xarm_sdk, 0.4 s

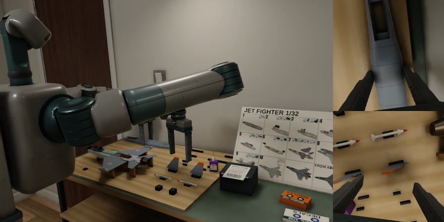R 585 -209 884, 0 1 -100, 36 93 1, 107. L 815 170 824, 0 0 -100, 100 -1 0, 64. Base. Camera -350 -816 1315, 80 57 -20, 57 -82 -6
right.set_servo_cartesian([584.5, -209.1, 883.7, 179.6, 0.1, 159.2])
right.set_gripper_position(710)
left.set_servo_cartesian([815.0, 170.4, 824.2, 179.9, 0.3, 89.3])
left.set_gripper_position(425)
base.move(0.0, 0.0, 0.0)

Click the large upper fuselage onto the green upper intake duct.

right.set_servo_cartesian([584.7, -209.1, 883.5, 179.7, 0.1, 159.2])
left.set_servo_cartesian([814.7, 170.3, 829.9, 180.0, 0.2, 89.3])
left.set_gripper_position(384)
base.move(0.0, -0.1, 0.0)
